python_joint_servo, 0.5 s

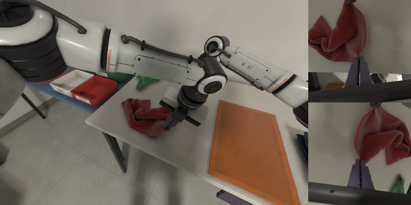R joints 78 33 -67 75 -94 88 63, 577 -152 902, 7 29 -95, 39 87 30, 3. L joints 111 -13 -110 79 103 -84 57, 429 -68 904, 20 24 -95, -46 -83 -31, 4. Torso joints 314. Base. Head -3 43. Camera 153 -4 1288, 73 -4 -68, -5 -100 0
right.servo_j([1.356, 0.579, -1.172, 1.313, -1.635, 1.542, 1.097])
right.gripper.move(0.003)
left.servo_j([1.937, -0.226, -1.921, 1.383, 1.801, -1.469, 0.999])
left.gripper.move(0.004)
torso.move(0.314)
base.move(0.000, 0.000, 0.000)
head.move(-0.052, 0.751)

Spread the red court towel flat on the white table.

right.servo_j([1.432, 0.634, -1.099, 1.433, -1.628, 1.538, 1.397])
right.gripper.move(0.002)
left.servo_j([2.089, -0.136, -1.857, 1.471, 1.783, -1.558, 0.789])
left.gripper.move(0.003)
head.move(-0.051, 0.750)
